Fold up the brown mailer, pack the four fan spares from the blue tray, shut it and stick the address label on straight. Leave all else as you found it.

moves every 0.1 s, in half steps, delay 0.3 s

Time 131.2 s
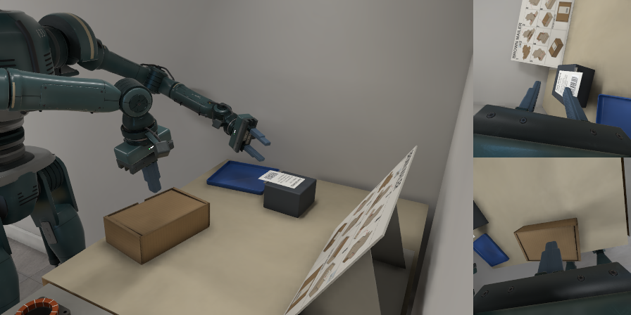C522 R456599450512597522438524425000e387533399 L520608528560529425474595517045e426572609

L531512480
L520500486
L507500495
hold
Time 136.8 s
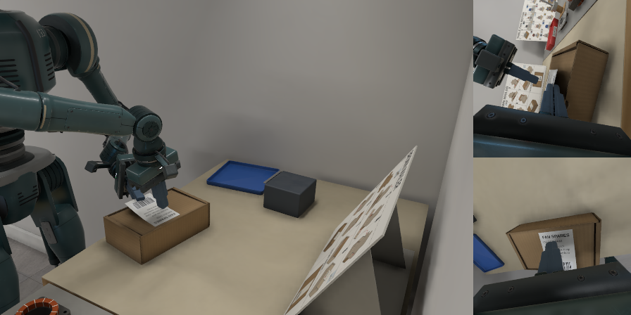C522 R458616462511597522438524425000e394542407 L441620475551524417481597516000e399603594

hold
R499508498
hold
L498500501500500500514
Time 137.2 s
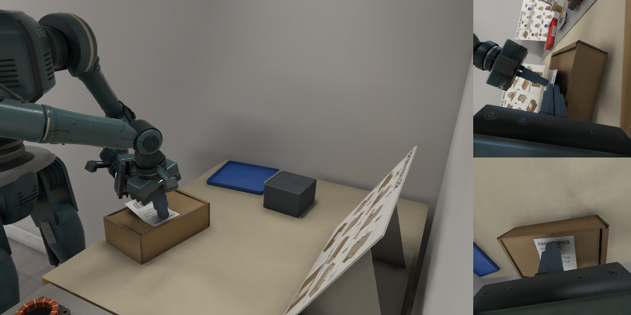C522 R458622462512597522438524425000e394545408 L441620475551525417480597517000e399603594

L495494508499500498500
L489486517497500497500
L482486530496500495500
L478488538495500493500
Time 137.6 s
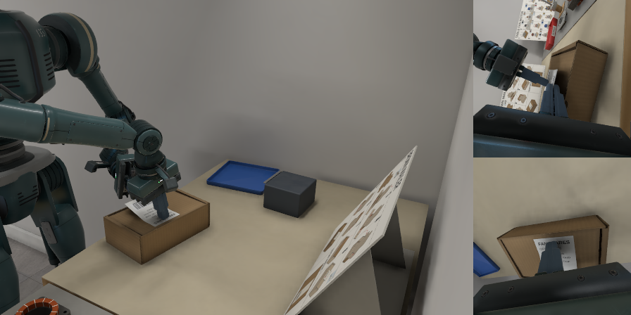C522 R458622462512597522438525425000e394545408 L441619475551524417481597516009e399603594

L471486547492500490500
R499506498 L469484553489500489500
R499494498 L479490536493500492500
R493484503
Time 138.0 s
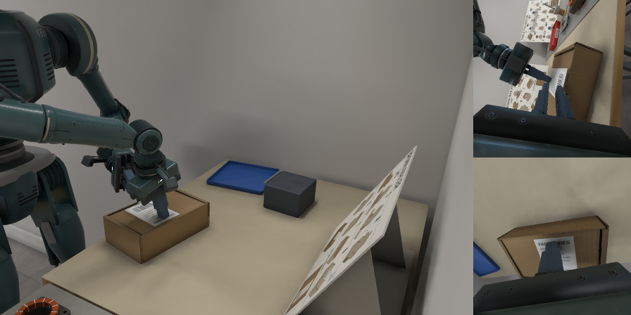C522 R458622462512597522438525425000e394546408 L436616482551519416485598513014e393602599

R474486521e498482494
R456498536e498484494 L500500500
R466514528
R485522512
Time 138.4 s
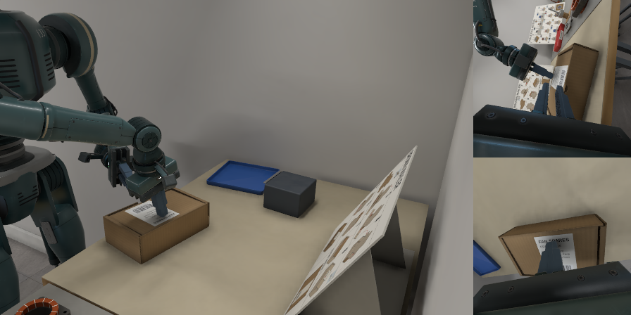C522 R457620463512597522438524425000e394545407 L433614488552513416489599509014e379600605

R497516503
R499506503
R497494503501500502500
R492484507
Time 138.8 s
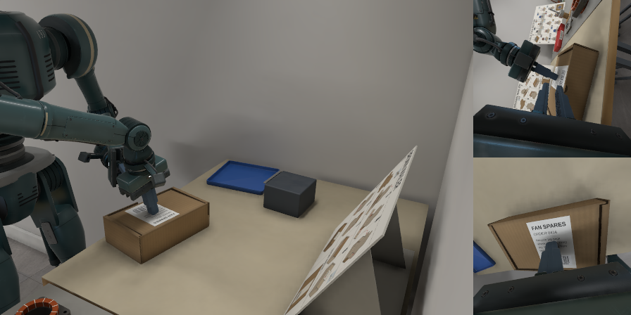C522 R451622467512597522438524425000e394544407 L433614488552513416489599509014e380601605

R472486523
R456498536
R466514528
R485522512
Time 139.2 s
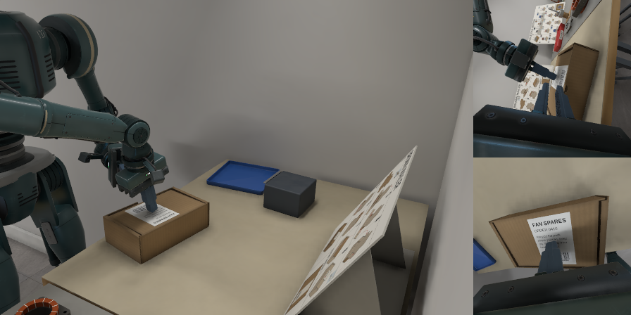C522 R450620469512597522438524426000e394543406 L433614488552513416489599509014e380601605

R497518503
R500504500
R500486500
R500468500
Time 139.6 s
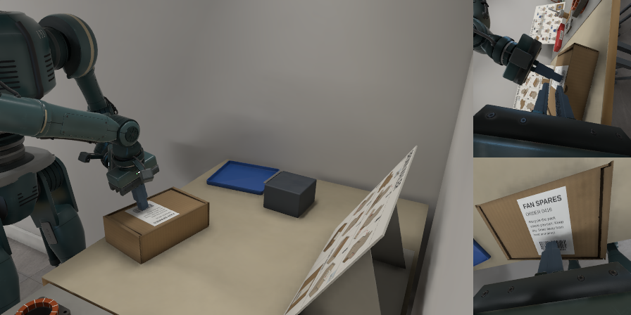C522 R444623474512597522438525426000e394543407 L433614488552513416489599509014e380601605

R500472500
hold
hold
R502500499
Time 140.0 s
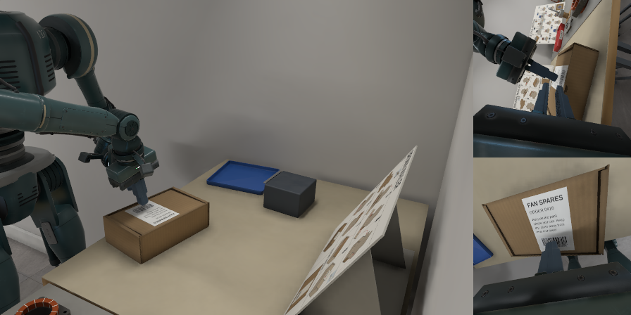C522 R444619474512597522438524425000e393541406 L433614488552513416489599509014e380601605

R499494498500500500540 L498498501500500500540
R494468489498500501540 L492488512500500500540
R489440476494500500540 L485480523500500500540
R476438453486502503540e478448476 L489484517500500500533
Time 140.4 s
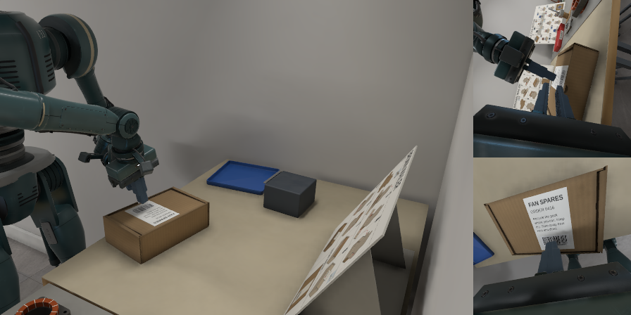C522 R443618474512597522438524425000e393541406 L433614488552513416489599509014e380601605

R463450431481502505539e466444468 L496494506
R457458420478500504500
R456458416478500504500
R456456418476502505500
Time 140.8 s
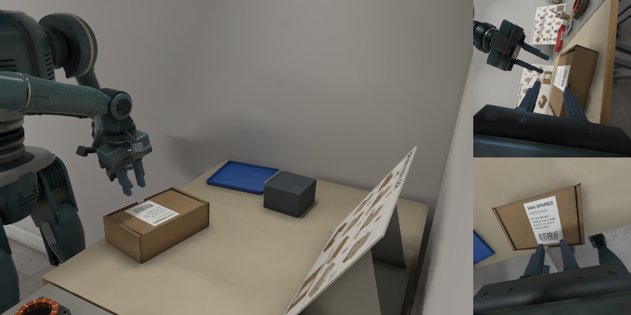C522 R440607466511598515437518425034e390533402 L430611491552514416489599509049e378598608

R459460426479502506500
R473476452487500505500
R491492482
R499500498498500501500
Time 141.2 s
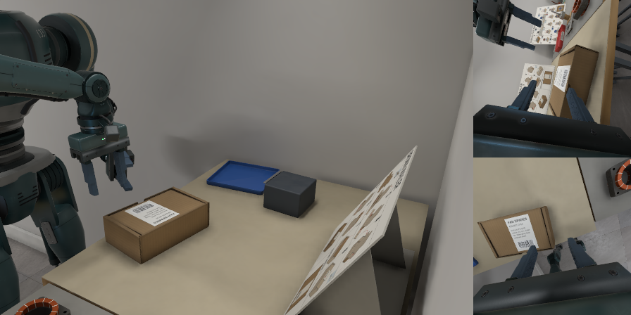C522 R429596447508600497436502423060e378522393 L430611491552513416489599509060e378598608

hold
hold
hold
hold
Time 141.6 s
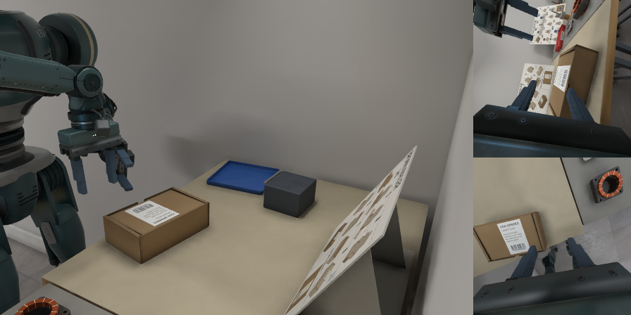C522 R428595444507600495436500423060e377521392 L431611491552513416489599509060e378598608

hold
hold
hold
hold
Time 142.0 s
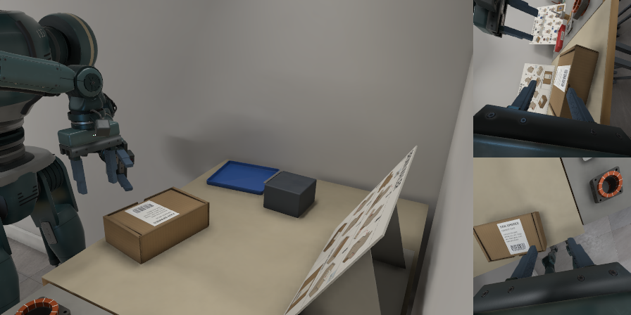C522 R428595444507600494436500423060e377521392 L431611491552513416489599509060e378598608

hold
hold
hold
hold
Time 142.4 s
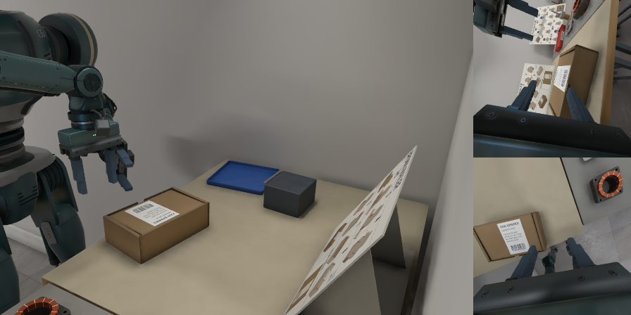C522 R428595444507600494436500423060e377521392 L431611491552513416489599509060e378598608

done
